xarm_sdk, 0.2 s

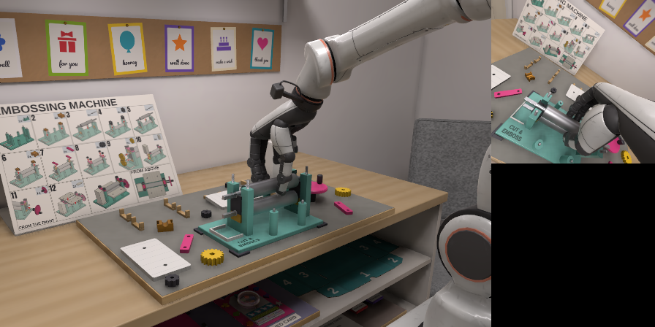R 517 5 113, -9 5 -99, 99 -3 -10, 30, tips 20 40 177, 34 91 179, 9 92 178, -14 61 80, -31 59 72. Base. Camera -160 634 415, 75 -61 -27, -63 -78 2
arm.set_servo_cartesian([517.3, 5.5, 112.7, -174.5, -2.6, 87.8])
arm.set_gripper_position(185)
arm.move_thumb(19.5, 40.3, 176.8)
arm.move_index(34.0, 90.6, 179.2)
arm.move_middle(8.5, 91.8, 177.8)
arm.move_ring(-14.3, 60.7, 79.6)
arm.move_little(-31.1, 59.3, 72.3)
base.move(0.0, 0.0, 0.0)

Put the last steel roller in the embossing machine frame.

arm.set_servo_cartesian([517.2, 5.5, 112.4, -174.4, -2.7, 87.8])
arm.set_gripper_position(237)
arm.move_thumb(20.5, 36.6, 176.8)
arm.move_index(34.0, 96.6, 178.2)
arm.move_middle(8.5, 96.0, 177.8)
arm.move_ring(-14.3, 56.7, 84.6)
arm.move_little(-31.1, 59.3, 76.3)
base.move(0.0, 0.2, 0.0)
